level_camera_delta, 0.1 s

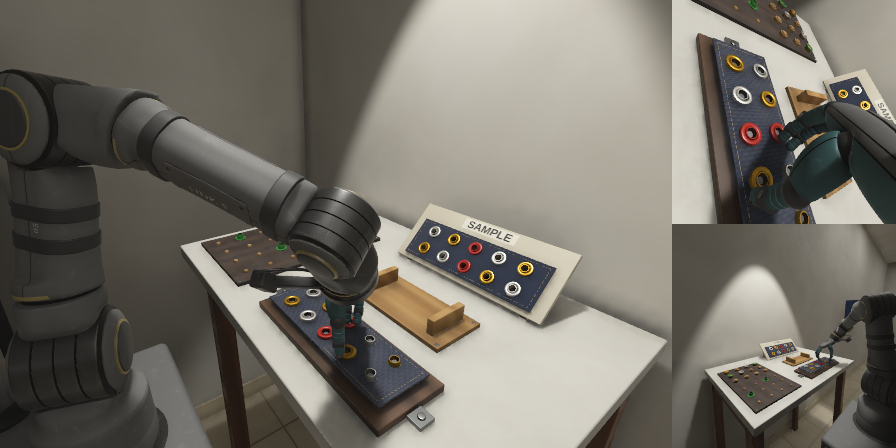R 12 316 400, 0 100 0, 24 0 97, 52, tips 13 7 104, 18 72 105, 3 71 105. Base. Camera 359, 0 38 93, 100 0 0

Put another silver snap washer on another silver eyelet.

R502489558500500500501t500500501i500500500m500501500 B500500500
